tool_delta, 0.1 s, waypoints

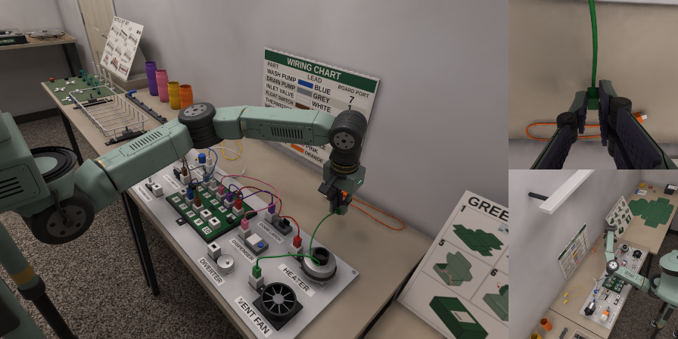R 243 518 589, 16 98 14, -69 0 73, 12. Base. Camera 1450, 2 57 82, 100 -3 0

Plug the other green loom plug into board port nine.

R496504485496500485488 B500500500
